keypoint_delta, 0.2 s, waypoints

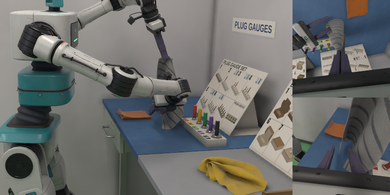R 61 455 1676, -32 56 76, 92 0 38, 46. L 87 221 1715, 36 91 19, -24 -10 96, 2. Base. Camera 1350, 1 23 97, 100 -3 0

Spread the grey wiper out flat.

R500500500536500515463500484 L500500500501500496499499504 B500500500
